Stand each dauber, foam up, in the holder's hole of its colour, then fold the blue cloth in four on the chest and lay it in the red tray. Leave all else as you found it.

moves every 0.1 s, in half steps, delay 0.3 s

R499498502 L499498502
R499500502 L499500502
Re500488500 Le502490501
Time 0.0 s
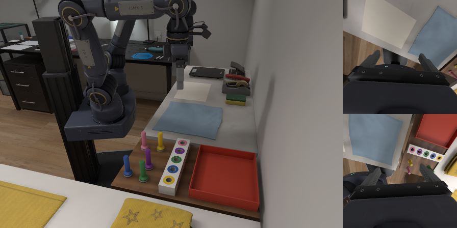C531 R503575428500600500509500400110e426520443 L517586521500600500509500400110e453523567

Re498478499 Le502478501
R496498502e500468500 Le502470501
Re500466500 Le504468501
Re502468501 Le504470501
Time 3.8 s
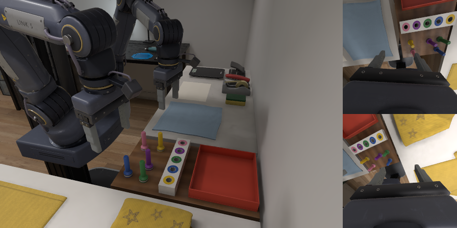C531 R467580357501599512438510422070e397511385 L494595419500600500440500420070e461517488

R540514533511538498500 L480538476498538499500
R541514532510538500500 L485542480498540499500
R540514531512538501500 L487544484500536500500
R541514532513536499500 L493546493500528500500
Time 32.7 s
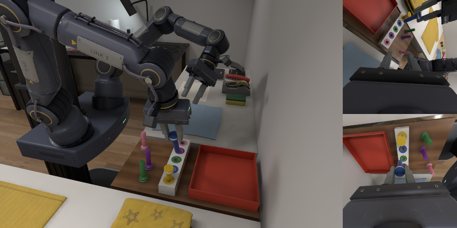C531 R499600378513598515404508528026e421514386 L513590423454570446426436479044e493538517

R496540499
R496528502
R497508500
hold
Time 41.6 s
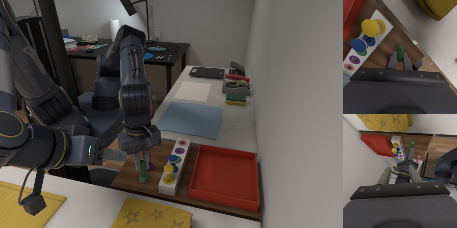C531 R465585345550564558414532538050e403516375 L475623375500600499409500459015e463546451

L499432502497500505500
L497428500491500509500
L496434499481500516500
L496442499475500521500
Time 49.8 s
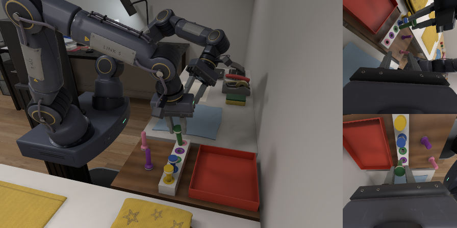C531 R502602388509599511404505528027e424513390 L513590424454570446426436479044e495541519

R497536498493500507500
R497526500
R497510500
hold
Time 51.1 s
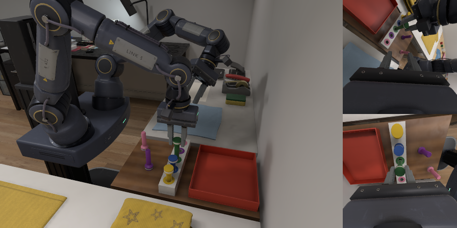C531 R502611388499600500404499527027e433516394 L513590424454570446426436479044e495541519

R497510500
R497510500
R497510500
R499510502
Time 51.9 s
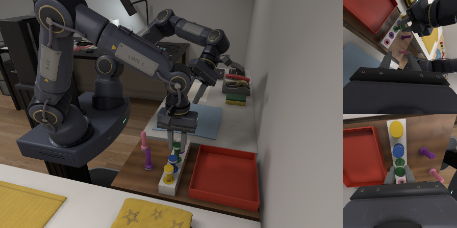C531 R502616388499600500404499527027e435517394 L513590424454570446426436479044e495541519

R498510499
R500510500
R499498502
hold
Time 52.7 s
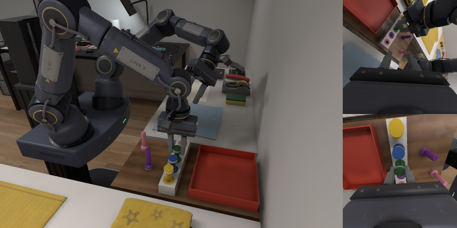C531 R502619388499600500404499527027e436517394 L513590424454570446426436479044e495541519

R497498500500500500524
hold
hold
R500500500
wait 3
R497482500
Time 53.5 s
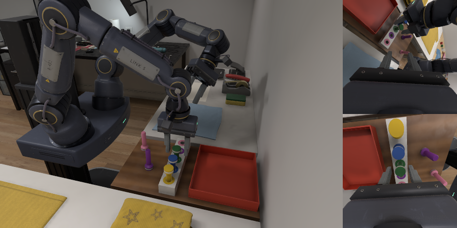C531 R502619388499600500404499527051e436518394 L513590424454570446426436479044e495541519

R497456500
R492434494502500497500 L485502487503500495500
R483424486506500495500 L464510465510500490500
R475428473514500488500 L443514445519500484500
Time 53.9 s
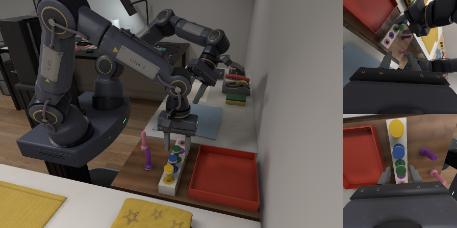C531 R502613388500600500404500527051e434516394 L513590423454571446426436479044e495541519

R471440465522500479500 L438518439525500479500
R464456457527500475500 L436518438529500476500
R458466453529500476500 L438520439530500475500
R455470449529500476500 L439520437530500472500
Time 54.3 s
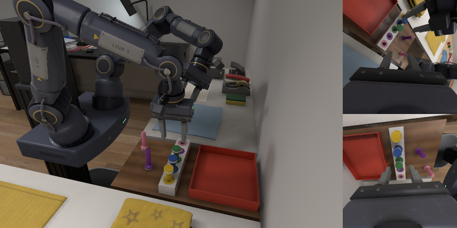C531 R497599382511599512404507528051e421512390 L502593412463583457419449471044e491536509

R454472450530500475500 L439518437530500472500
R456474452529502474500 L441520441529500474500
R457474450527500475500 L440526443529500474500
R455472449527500475500 L449538451529500474500
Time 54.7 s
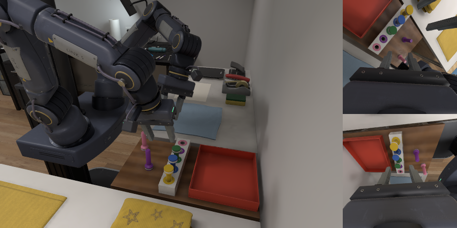C531 R489594373526592530406516530051e407511385 L491597400478594475412470463044e482531490

R455472449529500474500 L459548461526500477500
R456472452527500475500 L475554477519500484500
R456472454528500478500 L487554491509500491500
R469480468519500484500 L496538499
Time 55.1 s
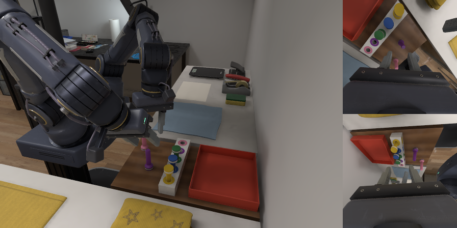C531 R478588360544575549411528536051e402512383 L480606389498600497409496459044e471534469

R485490487509500491500 L499516502
L498502503500500500500
hold
hold
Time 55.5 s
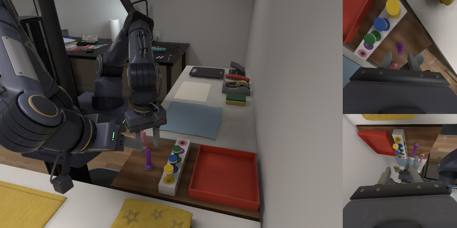C531 R473585354551564557414533539051e403513379 L479613388500600499409499459044e469536464

hold
L499498502
R499500504
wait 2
L499502502
L498518503
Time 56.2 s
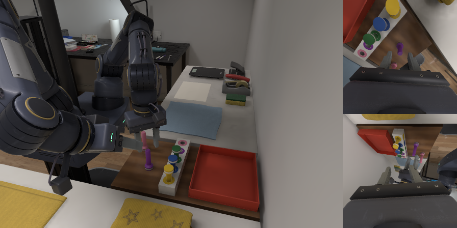C531 R473585354551564557414532540051e403514379 L479613388500600499409500459044e469537464

L497536505
L498542506
L499536504e511516495
L500520503e510512497
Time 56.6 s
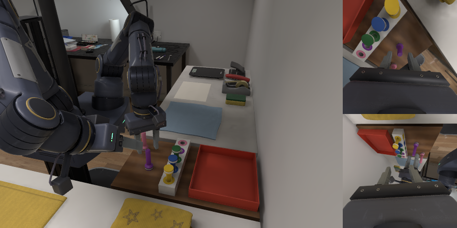C531 R473585354551564557414532539051e403514379 L479617388500600499409500459044e470538463

hold
hold
L496498502500500500460
L499498502500500500460
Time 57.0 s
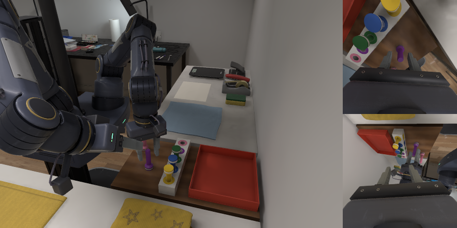C531 R473585354551564557414533539051e403513379 L479622388500600499409500459044e471540463

L499498502500500500460
L499498502498500499464
hold
hold
L499494502500500500500
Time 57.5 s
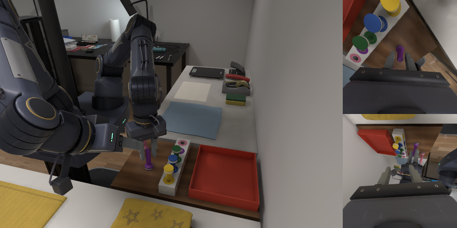C531 R473585354551564557414532540051e403514379 L479622388500600499409500459015e471539463

L499470502
L499444502499500502500
L496434502493500507500
L496436499484500513500
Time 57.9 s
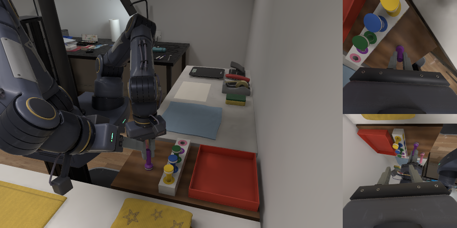C531 R473585354551564557414532540051e403514379 L479620388500600499409500459015e471539463

L497442498476500520500
L495448497471500526500
L497450500470500528500
L502452504469500527500
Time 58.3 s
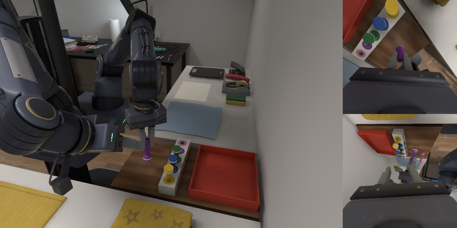C531 R473585354551564557414532540051e403514379 L478609387494599491409491460015e473534470

L506456509469500527500
L512460514469500527500
L516462519469500527500
R501496506501500498500 L519468521470500525500
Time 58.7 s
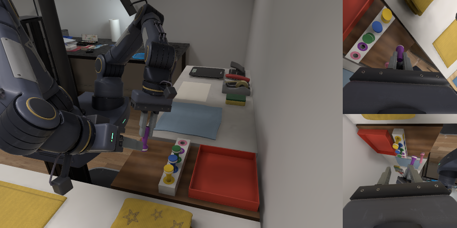C531 R473585354551564557414532540051e403514379 L479598388473591468414462466015e481533483

R509494526507500493500 L523474526469500527500
R518494550516500487500 L525478527470500528500e551544566
R526492567524500480500 L526480529470500528500
R530490575526500477500 L526480529469500527500
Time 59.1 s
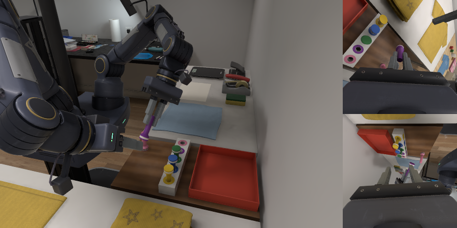C531 R473585355551563558414533540051e403513379 L482591391459577451422443475015e490537497

R529490577527500475500 L526482529470500525500
R529488580527500475500 L526480529469500527500
R529490580529500474500 L528480530469500527500
R529488577527500475500 L527480531470500525500
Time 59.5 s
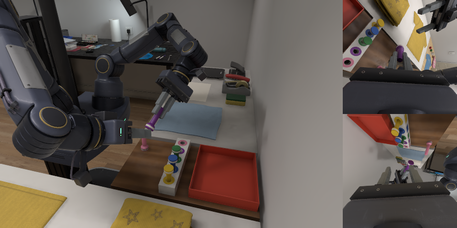C531 R480583371560542568420538547051e403513379 L489587397445552435437423491015e499547510

R525490572526500477500 L527480531470500525500
R524490566522500479500 L527480531469502527500
R521492557520500482500 L530480531469502527500
R515492545518500486500 L528480530473500525500
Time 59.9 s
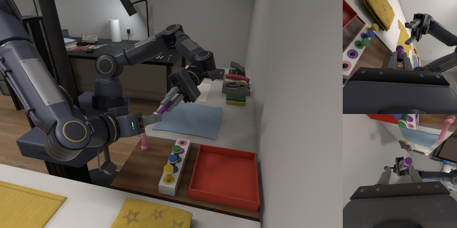C531 R486581387565516574427541555051e406515377 L495583403437525426453412510015e505561520

R507494527511500491500 L518486520481500516500
hold
L497498500499500502500
hold
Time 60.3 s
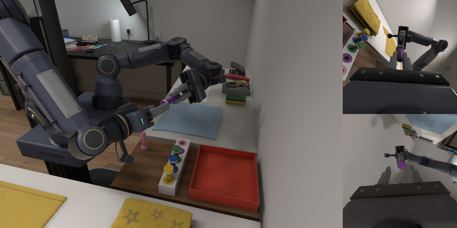C531 R490580396566501575432542560051e410517374 L500580408435501424467409526015e508574525

hold
hold
R506498512
R515496523
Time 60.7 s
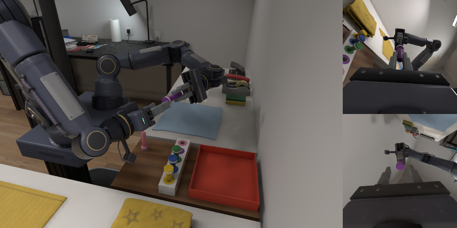C531 R490580396566500575432542560051e410517374 L501579409435499424469409528015e508575525

R521496532
R522498531
R520498527
R517498522
R508498516
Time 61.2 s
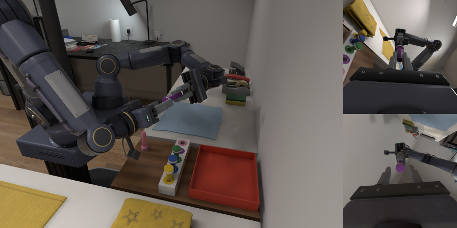C531 R494579401566500575432542560051e412517375 L501579409435499424469409528015e508575525

hold
hold
R498498499500500500460
R500498500500500500460
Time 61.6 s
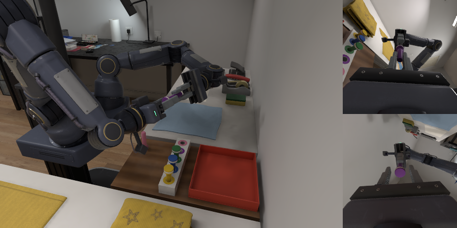C531 R497579404566500575432542560051e413517375 L501579409435499424469409528015e508575525

R499500502500500500460
R499498502498500499460
R497498500498500499472
hold
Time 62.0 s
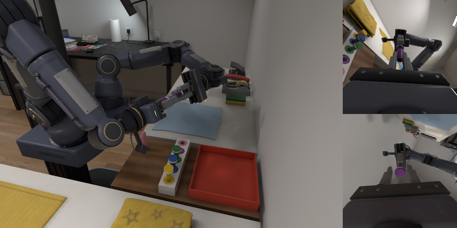C531 R497579404566500575432542560028e413517375 L501579409435499424469409528015e508575525

L499500502500500500529
hold
hold
hold
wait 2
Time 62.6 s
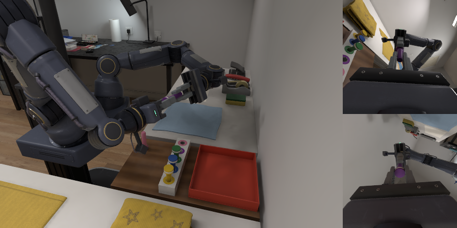C531 R497580404566500575432542560026e413517375 L501579409435499424469409528015e508575525

hold
hold
R497500500 L499498504
R488500489497500505500 L508498516
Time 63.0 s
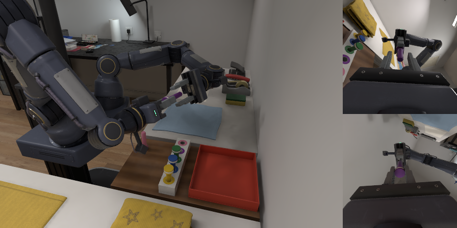C531 R497579404566500575432542560026e413517375 L501580409435499424469409528044e508575525

R481502479490500510500 L521498529
R480506476481500516500 L531500539501500498500
R488510479475500521500 L534504542505500496500
R501514488471500524500 L529506535511500491500
R512514496471500524500 L520508527517500483500
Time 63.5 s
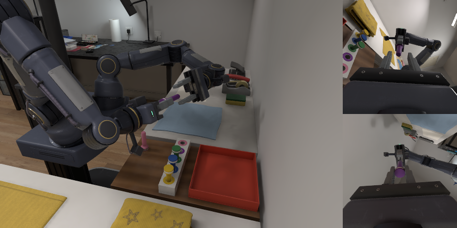C531 R494581400565513575428541556026e409515377 L506580415435500424468409527044e508575528

R520516502470500525500 L515510523521502481500
R521514505473500525500 L515510520524500480500
R520512507473500525500 L517510522524500480500
R517512507471500524500 L517510522522500479500
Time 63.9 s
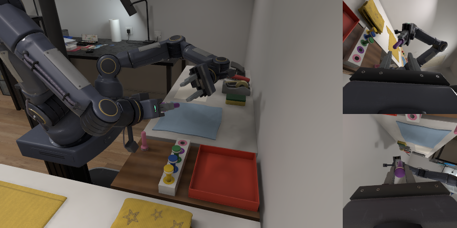C531 R497584399560540569421539547026e405512382 L511582420436517425458411516044e506568530

R519512508471500524500 L517512522522500479500
R517514507471500524500 L515512523524500480500
R515516506473500525500 L517512524523500482500
R514518505471500526500 L517512524522500479500
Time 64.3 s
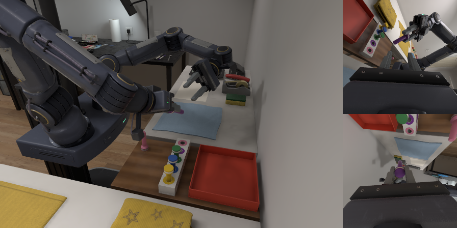C531 R501587400552560560415534540026e405511384 L514584424439536429447416503044e503559529

R512520504470500525500 L518514523522500479500
R509522504471500524500 L517514522524500480500
R509524501471502524500 L518514523524500480500
R507526500471502524500 L517510522521500481500e492482487
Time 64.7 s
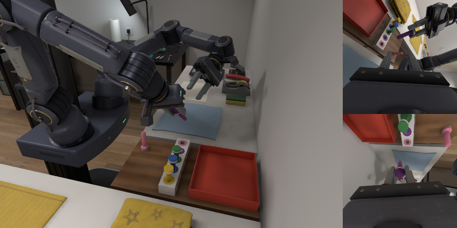C531 R504591401540579546409526534026e411511387 L518587429446555437435425489044e500552527

R503528500471500524500 L510506514514500488500
R498528499473500525500
R496526495471500526500
R496526495471500524500
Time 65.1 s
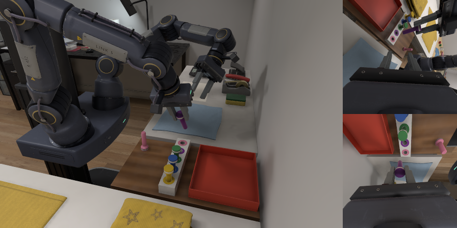C531 R506596401525593528406516530026e419511391 L522590433454570445427435479044e498547525

R493526495471500524500
R492526494474500523500
R493532495482500514500
R497538498
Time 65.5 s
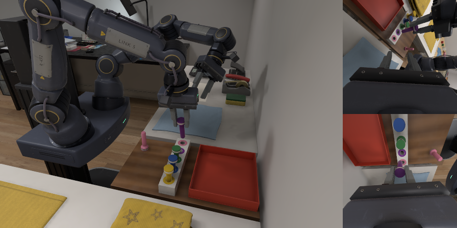C531 R505603399505600505404503528026e429513397 L522590433454570446426436479044e498547525

R496526499499500502500
R497508500
hold
hold
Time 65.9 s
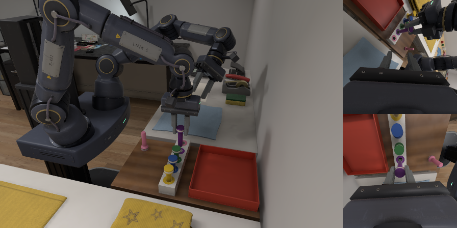C531 R505609399500600500404500528026e434515400 L522590433454570446426436479044e498547525

hold
hold
R498498499 L497500500
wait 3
R498500499
R497506498
R497510498
R496510499
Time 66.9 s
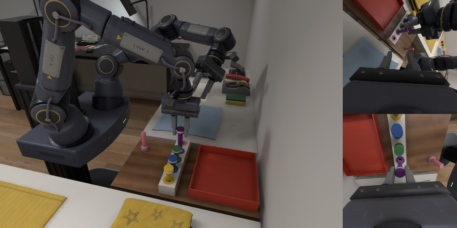C531 R505609399500600500404500528026e435515400 L522590433454570446426436479044e498547525

R497510500
R497512500
R499512502
R499510502
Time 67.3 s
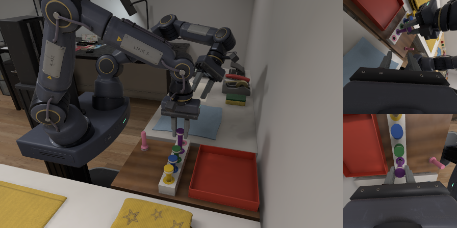C531 R504611398500600500404500528026e435515400 L522590433454570446426436479044e498547525

R497510500
R498510499
R498510499
R499510502
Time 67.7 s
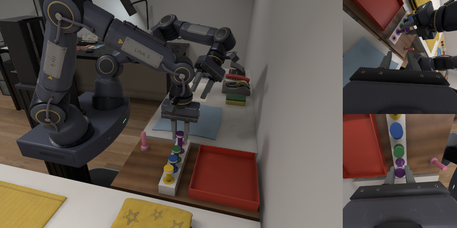C531 R504614399500600500404500528026e436516400 L522590433454570446426436479044e498547525

R497510500
R497510500
R497510500
R499510502
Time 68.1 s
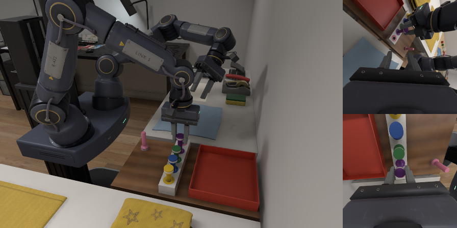C531 R505616399500600500404500528026e438516400 L522590433454570446426436479044e498547525

R500510500
R498510499
R497510500
R497508500
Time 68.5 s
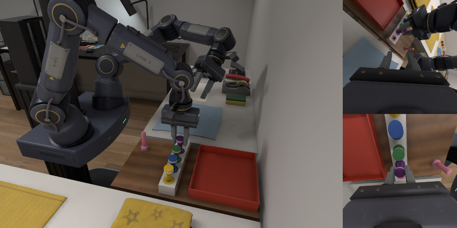C531 R505619399500600500404500528026e439517400 L522590433454570446426436479044e498547525

R497498500
hold
hold
hold
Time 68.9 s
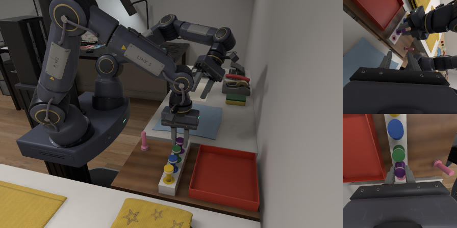C531 R504620398500600500404500528026e439517400 L522590433454570446426436479044e498547525

hold
hold
R500498500500500500524
hold
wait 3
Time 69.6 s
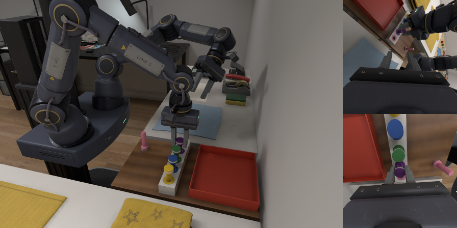C531 R505619398500600500404500528026e439517400 L522590433454570446426436479044e498547525

hold
R497490500
R497466500
R495442497501500498500 L486500495502500497500
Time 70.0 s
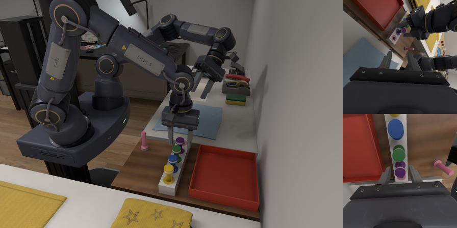C531 R505619398500600500404500528050e439517400 L522590433454570446426436479044e498547525

R491428489505500493500 L460506484507500493500
R485426480513500489500 L433514470515500486500
R478436469520500482500 L418518464524500480500
R473448461526500477500 L412518462530500475500
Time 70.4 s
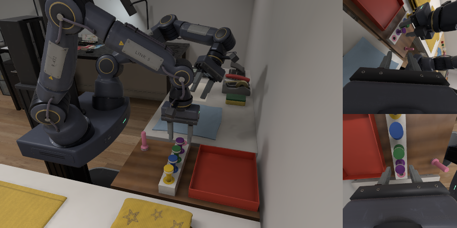C531 R504609397502600501404501528050e433514399 L518590432455572447425438478044e497545525

R470462456527500475500 L413518463531500473500
R469468454529500476500 L415518464529500474500
R467470450530500475500 L412520465529500474500
R465470448529500474500 L414520466531500473500
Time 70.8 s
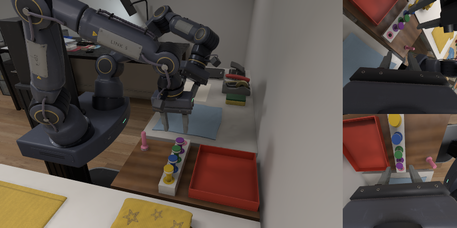C531 R500599391515598516405510529050e418511391 L503594425467586461417453468044e489533517

R464472450527500475500 L416524467531500473500
R464472450527500475500 L423532470529500474500e465488414
R466470451527500475500 L437544478526500477500
R466470451527498475500 L459552485520500482500
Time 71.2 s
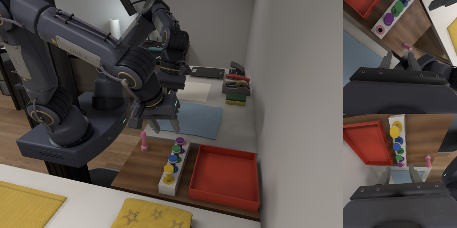C531 R492592379534586537408522532050e406511386 L483599416487598484410481460044e480525501

R466470451529498476500 L476554493513500489500
R472474460524500480500 L490546500
R485486480 L496524502
R495494497502500497500
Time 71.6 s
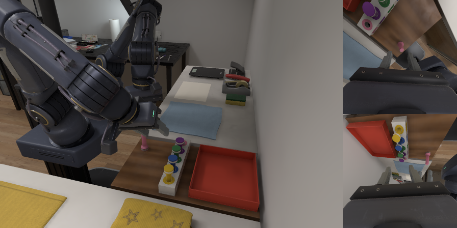C531 R486587370546572552412530537050e403512383 L474609412500600498409499459044e475526487

hold
L499498502
hold
hold
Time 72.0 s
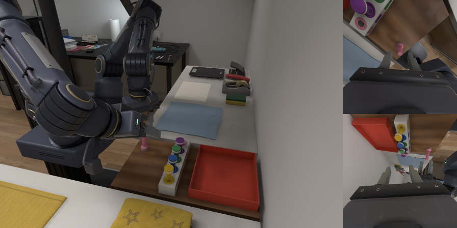C531 R483584365551564557414533539050e403512382 L473613412500600499409500459044e476527486

R499500504 L499498504
hold
L500498503
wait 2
L498518503
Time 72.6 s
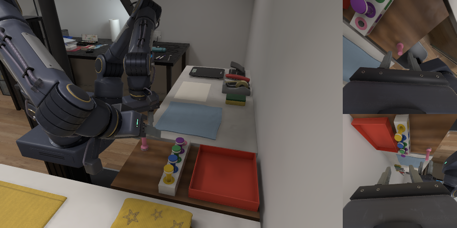C531 R483585365551564557414533539050e403512382 L474613412500600499409500459044e476527486

L497538505
L498544506
L500536503
L499522502
